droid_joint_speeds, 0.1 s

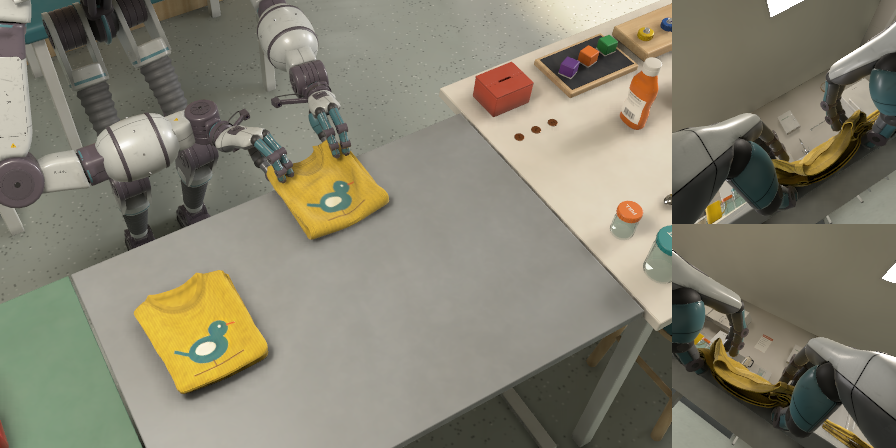R joints 54 24 -85 114 -70 -74 90, 561 135 21, 85 18 -50, 49 11 87, 35, tips 22 32 153, 30 87 154, 6 88 154. L joints -1 27 2 121 22 8 2, 567 281 21, 85 -18 -50, -49 11 -86, 40, tips 22 -28 153, 30 -87 155, 6 -89 154. Torso joints 419. Base. Camera 1699 -428 1432, -53 33 -78, 54 84 -1

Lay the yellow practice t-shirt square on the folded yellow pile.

[0.00, 0.00, 0.00, 0.01, 0.00, 0.00, -0.01, 0.75, 0.003, 0.065, -0.012, 0.000, -0.033, -0.005, 0.000, -0.022, -0.004, -0.01, 0.00, 0.01, 0.01, 0.00, 0.00, 0.00, 0.73, 0.006, -0.060, -0.015, 0.000, 0.041, -0.010, 0.000, 0.000, 0.000, 0.000, 0.000, 0.000, 0.00]
